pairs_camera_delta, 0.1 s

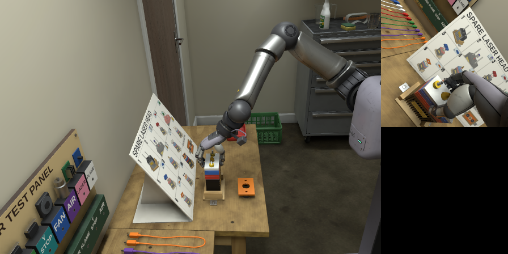R 70 119 1022, 10 87 49, -99 7 8, 47, tips 12 8 105, 18 68 106, 3 67 105, -11 67 102. Base. Camera 734, -10 -86 -49

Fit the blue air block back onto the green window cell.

position x=-1 y=-11 z=-6 grip=+10 thumb thumb_x=+0 thumb_y=-4 thumb_z=+0 index index_x=+0 index_y=+6 index_z=+0 middle middle_x=+0 middle_y=+7 middle_z=+0 ring ring_x=+0 ring_y=+7 ring_z=+0 | base forward=+0 left=+0 turn_left=+0.0
